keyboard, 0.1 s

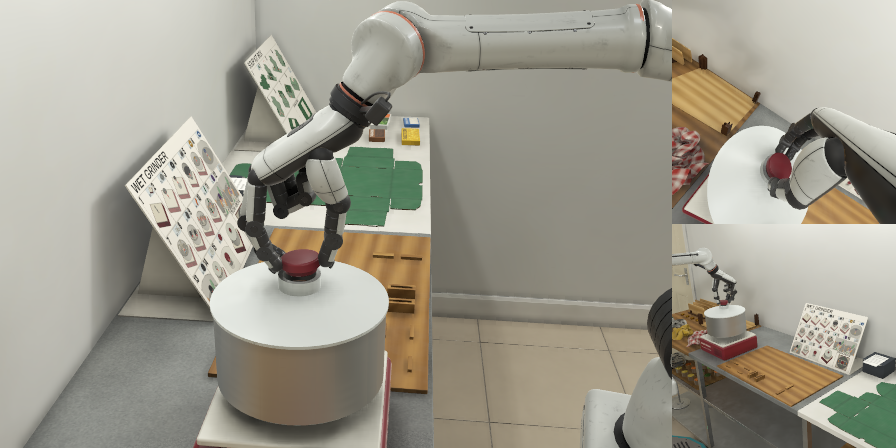R -43 451 910, 7 99 -7, -99 8 11, 42, tips 22 32 177, 34 96 178, 9 96 178, -14 60 79, -31 59 72. Base. Camera 1541, 0 41 91, 100 -1 0

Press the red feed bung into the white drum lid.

> f2 x15
